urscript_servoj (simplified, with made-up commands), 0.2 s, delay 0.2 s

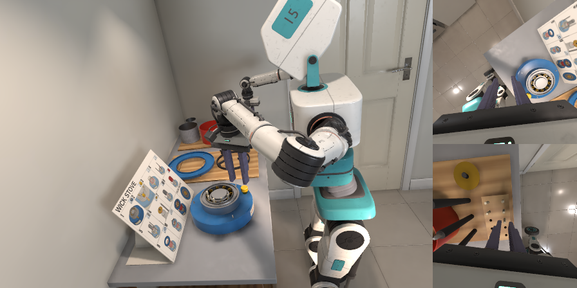R joints 105 87 -115 77 -87 81 -90, 370 -622 97, 0 0 -100, -98 17 0, 20. L joints 137 64 -110 123 120 -98 -55, 330 270 307, -1 -1 -100, 92 -38 0, 37. Torso joints 398. Base. Camera 182 1012 829, 23 -86 -45, -97 -17 -18
right: servoj([1.8322, 1.5237, -2.0022, 1.3487, -1.5184, 1.4120, -1.5789])
right: rq_move(215)
left: servoj([2.3996, 1.1168, -1.9231, 2.1457, 2.0887, -1.7190, -0.9573])
left: rq_move(182)
set_torso([0.398])
set_base([0.000, 0.000, 0.0000])

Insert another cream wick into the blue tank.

right: servoj([1.8259, 1.5224, -2.0051, 1.3529, -1.5221, 1.4004, -1.5722])
set_base([0.000, 0.000, -0.0002])
